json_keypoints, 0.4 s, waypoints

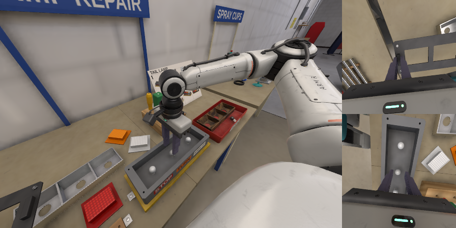R 372 -208 99, 1 1 -100, 99 12 1, 41. L 401 508 165, 0 0 -100, -5 -100 0, 11. Base. Camera 141 -50 474, 65 -45 -61, -57 -82 0
{"right": {"points": [371.5, -209.4, 218.9, 341.9, -212.2, 98.7, 402.9, -204.7, 99.2]}, "left": {"points": [401.2, 508.3, 285.1, 400.2, 492.6, 165.1, 401.6, 523.7, 165.1]}, "base": [0.0, 0.0, 0.000]}

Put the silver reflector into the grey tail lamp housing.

{"right": {"points": [409.4, -121.9, 229.2, 384.3, -112.7, 109.0, 437.1, -129.8, 109.5]}, "left": {"points": [401.6, 509.3, 285.2, 400.8, 498.3, 165.3, 401.7, 518.3, 165.1]}, "base": [-0.2, 0.1, 0.000]}
